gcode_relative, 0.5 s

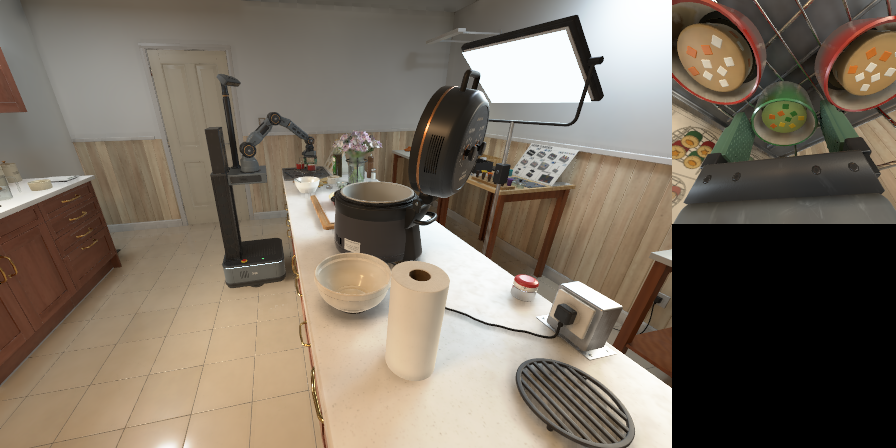R 559 114 70, 0 0 -100, -87 50 0, 81. Base. Camera 204 -2320 545, 21 89 -40, 97 -24 -1

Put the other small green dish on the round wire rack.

G91 G1 X-1.9 Y-4.5 Z26.5 A0.0 B0.1 C0.5 S78.3
